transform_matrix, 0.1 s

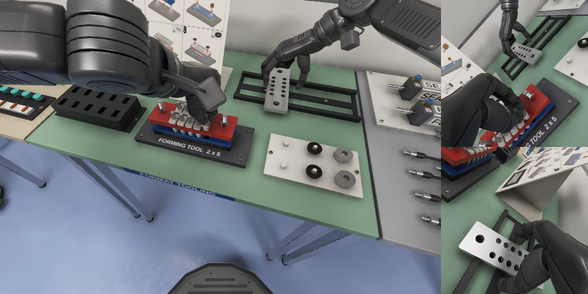R 627 -174 42, 0 0 -100, 28 96 0, 72, tips 15 3 124, 24 90 125, 6 90 125, -10 40 66, -22 39 60. L 443 27 103, 7 -4 -100, -84 53 -8, 1, tips 15 -37 124, 24 -52 126, 6 -53 126, -10 -41 61, -21 -40 55. Camera 161 -1 395, 58 0 -82, 0 -100 0
right matrix: -0.959 0.284 -0.001 0.627 0.284 0.959 0.003 -0.174 0.002 0.002 -1.000 0.042; gripper: 0.072; thumb: 0.015 0.003 0.124; index: 0.024 0.090 0.125; middle: 0.006 0.090 0.125; ring: -0.010 0.040 0.066; little: -0.022 0.039 0.060
left matrix: -0.534 -0.843 0.069 0.443 -0.846 0.532 -0.042 0.027 -0.002 -0.081 -0.997 0.103; gripper: 0.001; thumb: 0.015 -0.037 0.124; index: 0.024 -0.052 0.126; middle: 0.006 -0.053 0.126; ring: -0.010 -0.041 0.061; little: -0.021 -0.040 0.055

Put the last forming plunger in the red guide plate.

right matrix: -0.959 0.284 -0.001 0.627 0.284 0.959 0.002 -0.174 0.002 0.001 -1.000 0.042; little: -0.021 0.039 0.060
left matrix: -0.533 -0.843 0.070 0.443 -0.846 0.532 -0.042 0.026 -0.001 -0.081 -0.997 0.091; gripper: 0.000; thumb: 0.016 -0.043 0.123; index: 0.024 -0.049 0.125; middle: 0.006 -0.050 0.124
